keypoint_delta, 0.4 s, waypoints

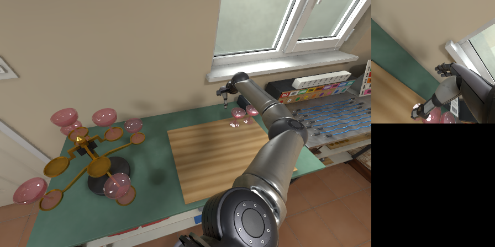R 196 489 641, 0 100 0, -15 0 99, 81, tips 12 -17 100, 18 96 100, 3 96 101, -11 97 99. Base. Head -50 46. Camera 696, 0 72 69, 100 0 0

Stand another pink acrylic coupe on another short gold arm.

R614554519462501503541500498t500500500m500500500r500500500 B500500500 E501500
